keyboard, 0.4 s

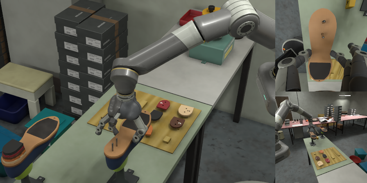R -26 1051 1232, 0 100 7, -89 -3 46, 57, tips 0 -42 176, 30 94 177, 0 39 178, -30 104 173. Base. Camera 1273, 1 57 82, 100 -2 0

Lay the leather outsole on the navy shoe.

> r6 z7 thumb 0 -19 3 middle 0 27 5 ring 0 -4 2
